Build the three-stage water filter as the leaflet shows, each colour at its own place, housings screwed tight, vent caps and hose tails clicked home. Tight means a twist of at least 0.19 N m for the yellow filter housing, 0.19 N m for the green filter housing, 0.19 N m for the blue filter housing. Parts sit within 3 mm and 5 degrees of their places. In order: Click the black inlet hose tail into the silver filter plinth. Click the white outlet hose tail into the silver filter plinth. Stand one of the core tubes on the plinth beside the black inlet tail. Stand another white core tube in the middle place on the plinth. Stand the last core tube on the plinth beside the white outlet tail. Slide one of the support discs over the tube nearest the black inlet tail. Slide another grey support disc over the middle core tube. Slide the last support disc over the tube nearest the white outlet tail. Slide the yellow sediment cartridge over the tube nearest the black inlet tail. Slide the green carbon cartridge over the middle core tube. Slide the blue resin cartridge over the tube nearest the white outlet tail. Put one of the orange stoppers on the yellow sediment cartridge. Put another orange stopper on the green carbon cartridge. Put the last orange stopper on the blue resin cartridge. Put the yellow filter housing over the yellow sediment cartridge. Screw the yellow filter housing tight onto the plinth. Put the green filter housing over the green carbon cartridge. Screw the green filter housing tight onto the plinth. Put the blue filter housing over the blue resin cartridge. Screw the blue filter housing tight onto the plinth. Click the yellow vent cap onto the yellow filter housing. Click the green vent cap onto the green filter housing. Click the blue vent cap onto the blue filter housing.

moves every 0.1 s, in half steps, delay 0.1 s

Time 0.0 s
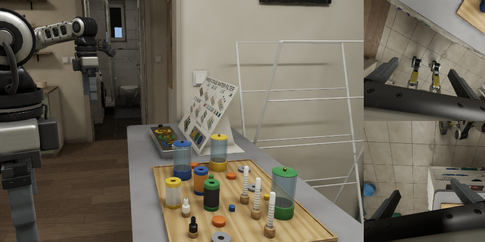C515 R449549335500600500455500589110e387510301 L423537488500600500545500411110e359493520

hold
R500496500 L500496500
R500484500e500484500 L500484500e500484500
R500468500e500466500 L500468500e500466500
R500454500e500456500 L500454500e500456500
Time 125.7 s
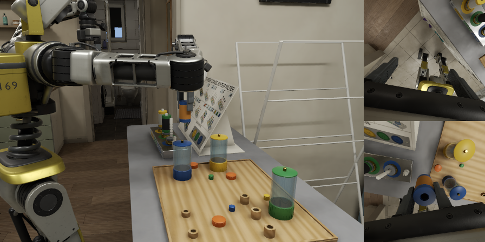C515 R500550501500600499563500422039e501511428 L404512561500600500571500430110e337472584

R459494599500466500500e503492600
R459496595500470500500e498480594
R460500585502474500500
R470510560
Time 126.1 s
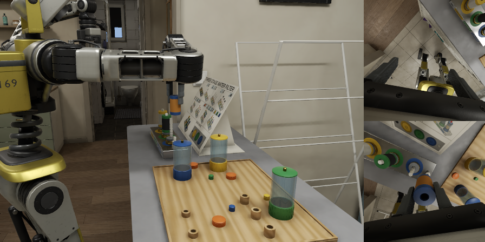C515 R491549522500600499580499440039e502509451 L404512561500600500571500430110e337471584

R481516537502496500500
R493514516
hold
R500500500
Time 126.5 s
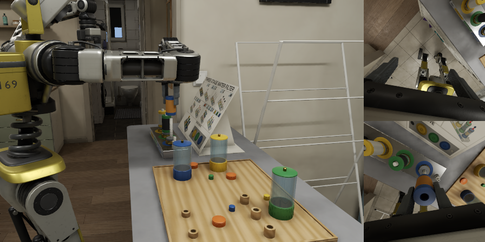C515 R488551529500600500582500443039e500509459 L404512561500600500571500430110e337471584

hold
R500502500
R500512500
R500524500
R500526498
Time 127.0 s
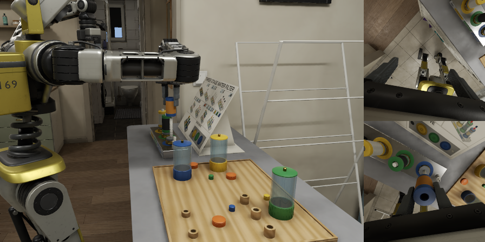C515 R488553529500600500582500443039e500510459 L404512561500600500571500430110e337471584

R500520498
R500510500
hold
hold
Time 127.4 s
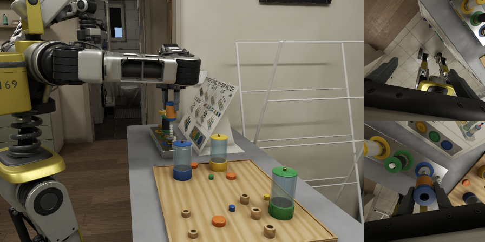C515 R488556529500600500582500443039e500512459 L404512561500600500571500430110e337471584

hold
R500526500
R500554500
R500570500
R500570500
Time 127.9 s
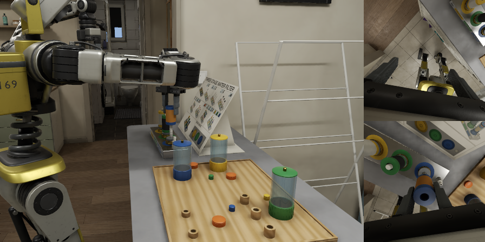C515 R488560529500600500582500443039e500515458 L404512561500600500571500430110e337471584

R500556500
R500536500500500498512
R500516500
hold
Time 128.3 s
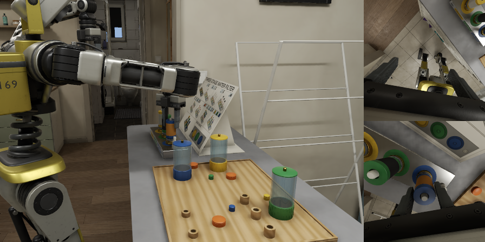C515 R488574529500600500582500443052e500520458 L404512561500600500571500430110e337471584

hold
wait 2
R500464500
R502430498
R507424488500504500500
